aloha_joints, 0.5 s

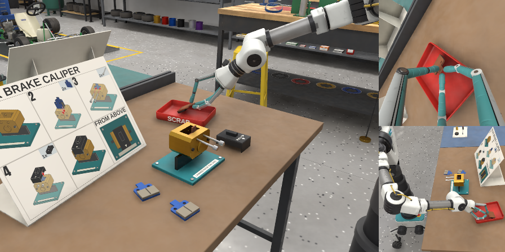R joints 76 68 -99 87 -114 24 24, 677 -381 46, 68 12 -72, -71 -13 -69, 11, tips 0 -14 198, 9 6 198, -10 6 198. Torso joints 386. Base. Camera 74 613 527, 48 -76 -44, -84 -54 2
[1.325, 1.192, -1.733, 1.520, -1.983, 0.419, 0.424, 0.06, 0.000, -0.014, 0.198, 0.009, 0.006, 0.198, -0.010, 0.006, 0.198, 0.386, 0.000, 0.000, 0.000]

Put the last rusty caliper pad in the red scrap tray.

[1.591, 1.118, -1.715, 1.466, -1.669, 0.981, 0.222, 0.14, 0.000, -0.019, 0.200, 0.017, 0.009, 0.199, -0.016, 0.009, 0.199, 0.386, 0.000, 0.000, 0.000]
